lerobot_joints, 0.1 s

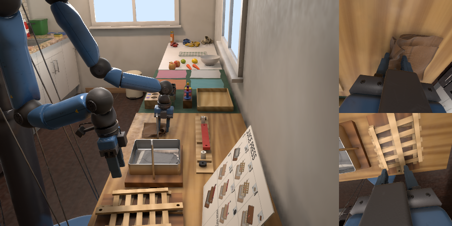R joints 26 -3 117 4 -106 -24, 401 -356 192, 14 0 -99, -1 -100 0, 46. L joints 7 18 58 -1 -80 -98, 504 273 14, -7 0 -100, -100 2 7, 35. Torso joints 842. Base. Camera 593 -1132 709, -4 92 -40, 100 3 -3
{"right_j1.pos": 25.7, "right_j2.pos": -3.3, "right_j3.pos": 116.5, "right_j4.pos": 3.6, "right_j5.pos": -106.0, "right_j6.pos": -24.1, "right_grip.pos": 49, "left_j1.pos": 7.3, "left_j2.pos": 17.8, "left_j3.pos": 57.7, "left_j4.pos": -0.7, "left_j5.pos": -79.7, "left_j6.pos": -98.1, "left_grip.pos": 37, "t1.pos": 842.2, "forward.pos": 0.0, "left.pos": 0.0, "turn_left.pos": 0.0}

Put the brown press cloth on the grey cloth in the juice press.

{"right_j1.pos": 25.6, "right_j2.pos": -3.2, "right_j3.pos": 116.5, "right_j4.pos": 3.6, "right_j5.pos": -106.1, "right_j6.pos": -24.0, "right_grip.pos": 49, "left_j1.pos": 7.5, "left_j2.pos": 18.0, "left_j3.pos": 56.9, "left_j4.pos": -0.8, "left_j5.pos": -80.2, "left_j6.pos": -98.2, "left_grip.pos": 30, "t1.pos": 842.0, "forward.pos": 0.0, "left.pos": -0.1, "turn_left.pos": 0.0}
